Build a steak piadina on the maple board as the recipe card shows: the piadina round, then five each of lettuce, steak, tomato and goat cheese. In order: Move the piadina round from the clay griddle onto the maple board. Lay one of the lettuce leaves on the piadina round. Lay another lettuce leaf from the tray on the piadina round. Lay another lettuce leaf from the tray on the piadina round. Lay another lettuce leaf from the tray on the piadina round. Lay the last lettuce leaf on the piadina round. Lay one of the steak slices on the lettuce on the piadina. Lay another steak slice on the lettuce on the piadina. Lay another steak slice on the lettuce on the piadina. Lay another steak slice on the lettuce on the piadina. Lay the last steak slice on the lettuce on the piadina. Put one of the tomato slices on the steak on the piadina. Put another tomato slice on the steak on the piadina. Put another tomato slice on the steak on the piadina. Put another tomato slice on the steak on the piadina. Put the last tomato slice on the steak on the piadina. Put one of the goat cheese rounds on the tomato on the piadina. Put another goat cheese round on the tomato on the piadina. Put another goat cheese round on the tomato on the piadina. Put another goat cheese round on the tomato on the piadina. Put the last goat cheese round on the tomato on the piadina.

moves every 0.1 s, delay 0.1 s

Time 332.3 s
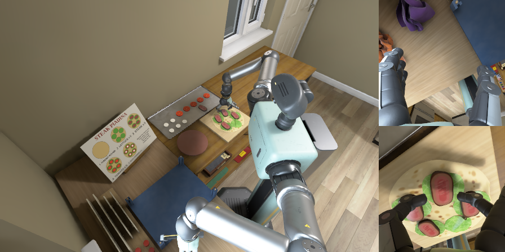C550 R571792534507600503595492530049t500466630i523603629m500533632r477603629e624675527 L499730294499600500498500600126t500576645i523426647m500426647r477426647e564634264

R464492514499486501500e477507509
R455496517499484502500
R452499518499482502500
R451499519499481502500
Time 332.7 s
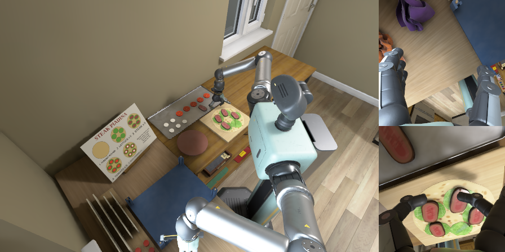C550 R554789540504600502587495549049t500466630i523603629m500533632r477603629e615678530 L499731294499600500498500600126t500576645i523426647m500426647r477426647e565635264

R453501518499482501500
R457507516500484501500
R464515513500487502500
R479520508500492501500
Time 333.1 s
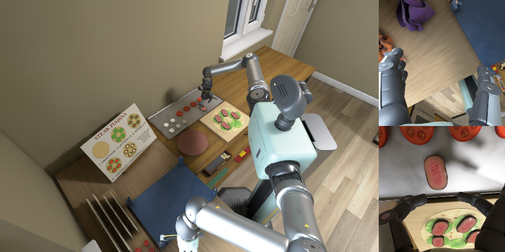C550 R534792548502600502571497570049t500466630i523603629m500533632r477603629e598683533 L499730294499600500498500600126t500576645i523426647m500426647r477426647e565635264

R493520503500497501500
R499512500501499501500
hold
hold
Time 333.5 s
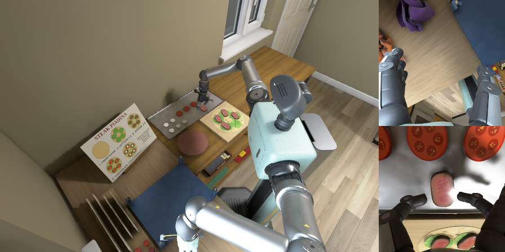C550 R530799550501600502567498574049t500466630i523603629m500533632r477603629e590687534 L499730294499600500498500600126t500576645i523426647m500426647r477426647e565635264

R501499499
R501500500
R502506500
R503512499499500500500
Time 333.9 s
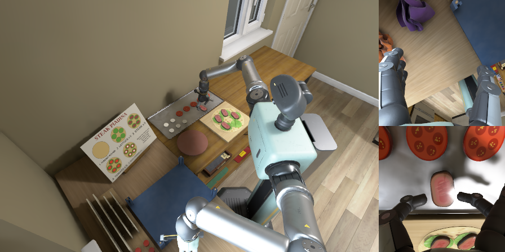C550 R530799550501600502567498574049t500466630i523603629m500533632r477603629e590687534 L499731294499600500498500600126t500576645i523426647m500426647r477426647e565635264

R503513499
R502510500
R501505499
R502502499
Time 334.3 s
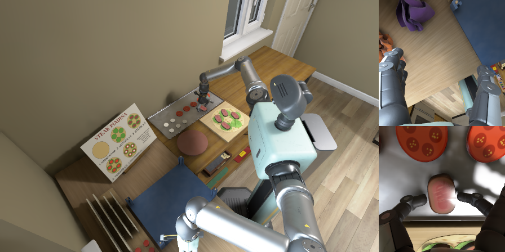C550 R531804550501600501567498574049t500466629i523603629m500533631r477603629e588688533 L499730294499600500498500600126t500576645i523426647m500426647r477426647e565635264

hold
Rt500499501
Rt500501500m500498500
Rt500505500m500494500
R501503499t500508500m500491500
Rt500510500m500489500
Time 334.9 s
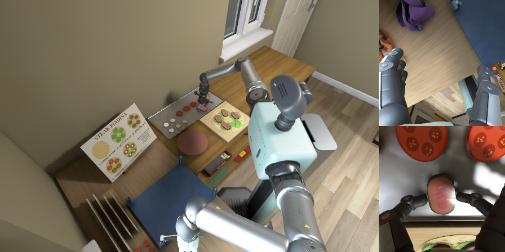C550 R531804550501600501568499574044t500468629i523603629m500530631r477603629e588688533 L499731294499600500498500600126t500576645i523426647m500426647r477426647e565635264

Rt500507500m500494500
Rt500503500i500497503m500496499r500498502
Ri500495505r500496503
Rr500495504
